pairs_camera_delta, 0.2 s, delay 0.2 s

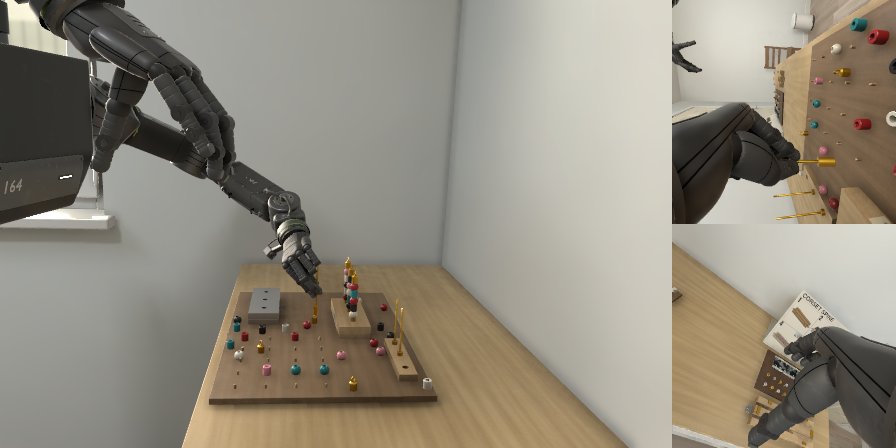R -138 -48 415, -4 98 20, 100 5 -8, 81, tips 13 -10 103, 18 89 104, 3 90 105, -11 90 102, -24 88 86. L -39 121 965, 59 78 -19, 29 0 96, 0, tips 12 -31 104, 20 -40 105, 5 -43 105, -8 -34 53, -18 -33 48. Base. Camera 416, 3 -98 -20

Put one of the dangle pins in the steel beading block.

R: position x=+0 y=+0 z=+0 rotation rx=-0.1 ry=+0.0 rz=+0.0 thumb thumb_x=+0 thumb_y=+0 thumb_z=+0 index index_x=+0 index_y=+0 index_z=+0 | L: position x=-85 y=-20 z=+70 rotation rx=+0.1 ry=+1.0 rz=+0.9 thumb thumb_x=+1 thumb_y=-4 thumb_z=-1 index index_x=+0 index_y=+1 index_z=+0 middle middle_x=+0 middle_y=+0 middle_z=+0 ring ring_x=+0 ring_y=+0 ring_z=+1 little little_x=+0 little_y=+0 little_z=+1 | base forward=+0 left=+0 turn_left=+0.0
